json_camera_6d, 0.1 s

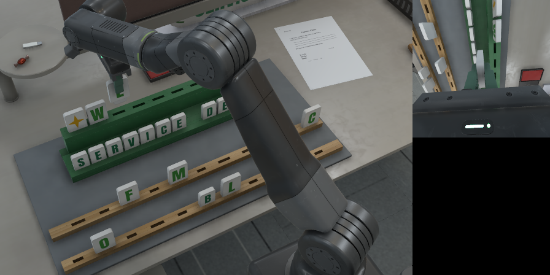R -216 -126 1346, 0 62 78, -46 -69 55, 11. Base. Camera 1223, 0 -62 -78
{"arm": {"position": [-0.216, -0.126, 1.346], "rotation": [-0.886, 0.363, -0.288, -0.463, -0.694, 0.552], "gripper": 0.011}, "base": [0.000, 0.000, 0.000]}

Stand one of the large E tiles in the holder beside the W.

{"arm": {"position": [-0.225, -0.130, 1.392], "rotation": [-0.886, 0.364, -0.286, -0.463, -0.694, 0.551], "gripper": 0.000}, "base": [0.000, 0.000, 0.000]}
